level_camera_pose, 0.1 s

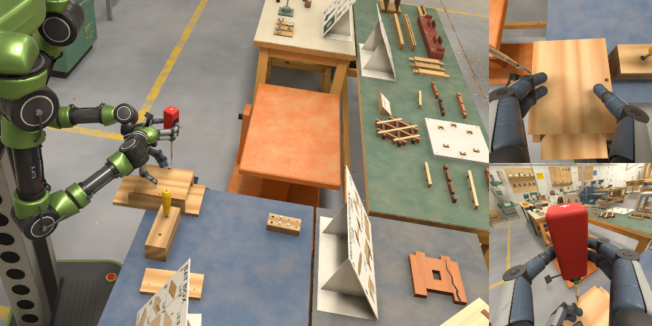R -167 1030 1424, 63 15 76, 77 1 -64, 36, tips 0 -26 145, 12 26 146, -12 27 146. L -202 1204 1364, 61 79 -7, -22 8 -97, 70, tips 0 44 146, 12 -43 146, -12 -43 147. Base. Camera 2108, 6 64 77, 100 -9 0
R458758606563515576577501436036t500500500i500500500m500500500 L450801591561579493478508403070t500500500i500500500m500500500 B500500500

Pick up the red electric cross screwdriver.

R455761607560515578579502439021t500532486i500472490m500472489 L449801591561579493478508403070
